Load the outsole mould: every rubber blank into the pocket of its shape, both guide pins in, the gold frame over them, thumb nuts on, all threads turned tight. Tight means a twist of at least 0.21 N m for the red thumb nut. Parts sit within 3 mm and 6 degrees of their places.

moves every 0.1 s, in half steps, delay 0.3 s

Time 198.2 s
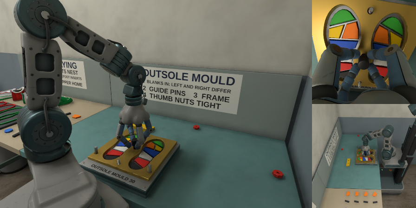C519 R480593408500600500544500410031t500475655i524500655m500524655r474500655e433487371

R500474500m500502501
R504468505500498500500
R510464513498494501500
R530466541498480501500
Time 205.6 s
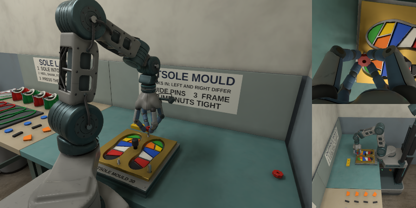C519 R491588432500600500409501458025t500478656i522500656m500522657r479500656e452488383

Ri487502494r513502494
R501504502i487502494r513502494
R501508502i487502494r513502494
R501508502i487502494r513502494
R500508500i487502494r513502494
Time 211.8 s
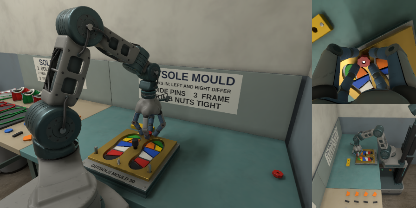C519 R491594432500600500489500401038t500471657i529500657m500529657r471500657e449492387

R499500498501380502500
R499500498501378502500
R503500501500378500500
R500500500500378500500
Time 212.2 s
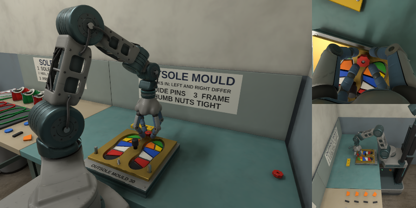C519 R491594432500600500568500426040t500470658i530500658m500529657r471500657e449492387

R498498501500378500500
R500498500500380500500
R500500500500380500500
R502500499500378500500
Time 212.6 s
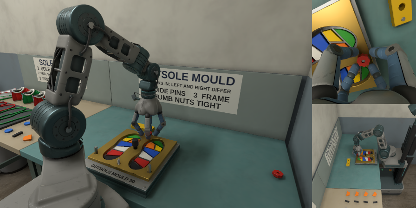C519 R491594432500600500600500508040t500470658i530500658m500529657r471500657e449491387

R500500500500378500500e500502500
R500498500500378500500
R498498501500378500500
R502500499500380500500
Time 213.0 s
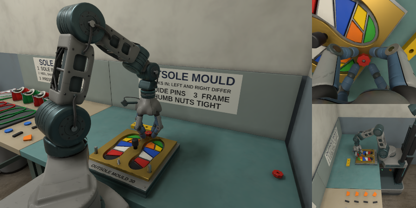C519 R491594432500600500556500583040t500470658i530500658m500529657r471500657e450490386

R502500499500380500500
R500500500500378500500
R500498500500378500500
R500498500500380500500e501498502
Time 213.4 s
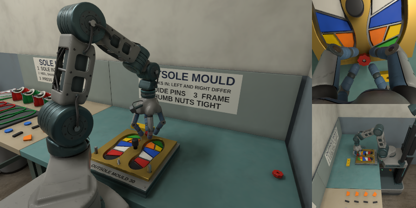C519 R491594432500600500471500596040t500470658i530500658m500529657r471500657e451490386

R500498500500380500500
R498500501500382500500
R500500500500396500500
R502500499500418500500t500507500i494500500m500495501r505500501
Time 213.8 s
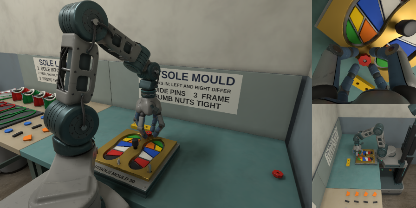C519 R491593432500600500407500537040t500470658i530500658m500529657r471500657e452489385

R500500500500454500500t500512500i488500500m500489501r511500501
R500500500t500507499i494500500m500494500r506500500
Rt500505498i492500497m500492497r507500497
Rt500509494i485500492m500485491r514500492
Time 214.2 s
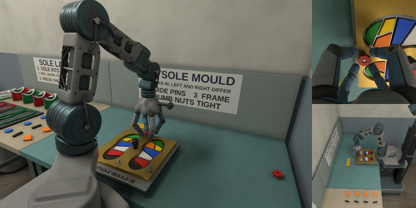C519 R491593432500600500407500463038t500472658i529500658m500528657r472500657e453489385

Rt500514492i478500488m500477487r521500488
R500498500500506500500m500478488
R500498500500530500500
R500496500500562500500t500510495i483500491m500482491r516500492
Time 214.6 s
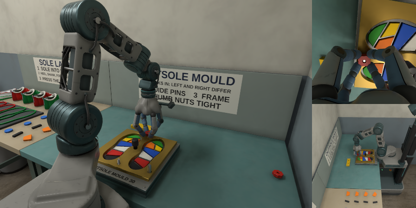C519 R491594432500600500410499457025t500479657i522500657m500523658r478500657e453489385

R500496500499592498500t500509496i485500492m500484492r514500493
R500498500499610498500t500510495i483500491m500482491r516500492
R500498500500620500500t500512494i480500489m500480489r519500490
R500498500500622500500t500513494i479500489m500479489r520500490
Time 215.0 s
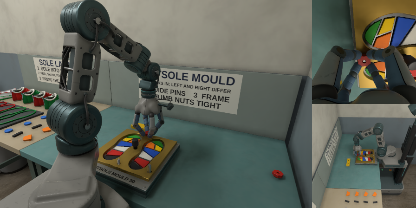C519 R491594432499600500402499478024t500479656i522500657m500522657r479500657e453489385

R501498502500622500500e487506501
R501496502499622498500
R501496502499622498500
R501498502500622500500
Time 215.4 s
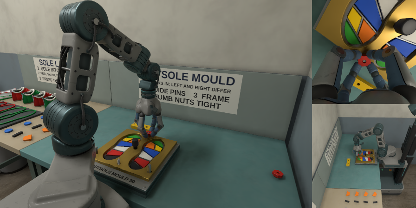C519 R491594431499600500419500559024t500479656i522500657m500522657r479500657e452489386

R501498502502622499500
R501498502500620500500
R503498501500620500500
R503498501500622500500
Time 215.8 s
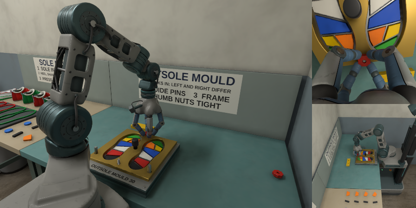C519 R491594431500600500496500600024t500479656i522500657m500522657r479500657e450490386

R503498501499622498500
R503498501499622498500
R503498501500622500500
R503498501502622499500
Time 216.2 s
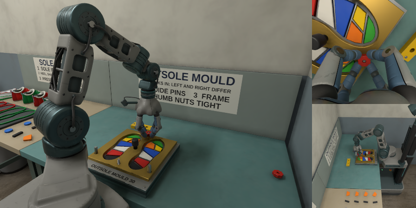C519 R491594431499600500575500566024t500479656i522500657m500522657r479500657e450491386

R503498501500622500500
R503498501500622500500
R503498501500622500500
R503498501499622498500e491506500
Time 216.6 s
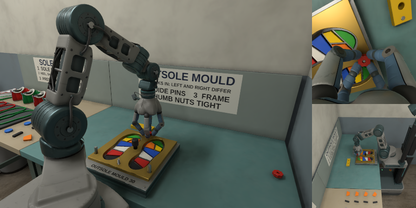C519 R491594432500600500598500482024t500479656i521500657m500522657r479500657e449491387

R502498499499622498500
R502498499502618499500
R502498499500602500500
R502498499500582500500
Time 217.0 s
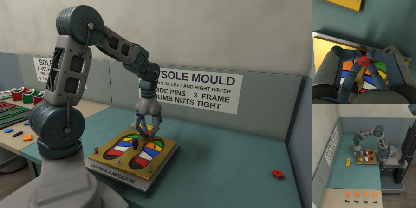C519 R491594432499600499547500412024t500479656i521500657m500522657r478500657e449492387

R502498499500548500500
hold
hold
hold
